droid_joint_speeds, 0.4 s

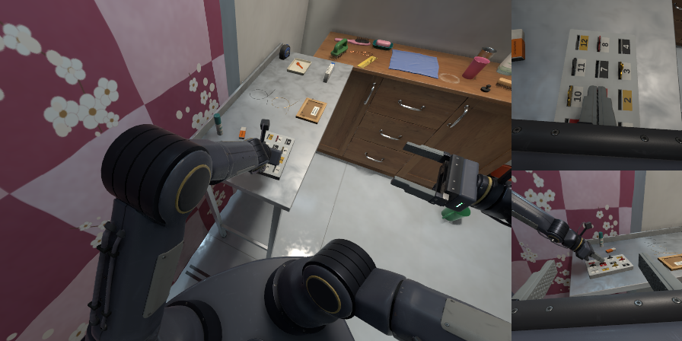R joints -18 -47 -75 109 29 82 73, 210 -435 243, 79 60 -7, 60 -80 -1, 110. L joints -59 57 -19 92 138 -4 48, 494 -225 46, 54 -45 -71, -64 -77 0, 0. Torso joints 462. Camera 40 -26 616, 56 -18 -81, -31 -95 0

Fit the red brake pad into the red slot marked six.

[0.00, 0.00, 0.00, 0.00, 0.00, 0.00, 0.00, 0.00, 0.00, 0.02, 0.00, -0.01, 0.00, 0.00, 0.00, 0.67, 0.000]
